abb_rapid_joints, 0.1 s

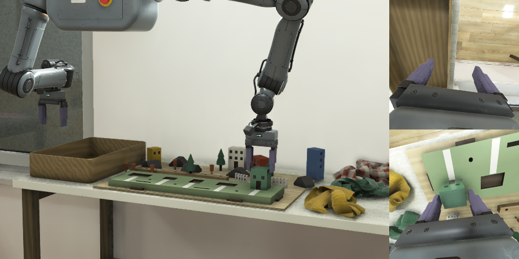R joints 38 83 -101 108 -28 -22 103, 197 -455 102, 1 0 -100, 0 100 0, 64. L joints -14 15 6 110 68 -108 -76, 300 421 180, 0 0 -100, 12 99 0, 94. Torso joints 644. Base. Camera -1718 -1038 517, 91 39 -15, 39 -92 1
T_ROB_R: MoveAbsJ [37.5,82.6,-100.7,108.2,-28.4,-21.9,102.9], vmax, fine, tool0;
T_ROB_R: g_MoveTo 64.4;
T_ROB_L: MoveAbsJ [-14.2,15.5,6.2,109.6,68.0,-107.9,-76.1], vmax, fine, tool0;
T_ROB_L: g_MoveTo 94.0;
Set_torso [643.6];
Set_base [0.0,0.0,0.0];

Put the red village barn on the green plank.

T_ROB_R: MoveAbsJ [40.8,83.7,-97.9,111.1,-35.1,-22.2,102.3], vmax, fine, tool0;
T_ROB_R: g_MoveTo 60.4;
T_ROB_L: MoveAbsJ [-14.2,14.6,7.1,109.8,65.9,-107.5,-75.1], vmax, fine, tool0;
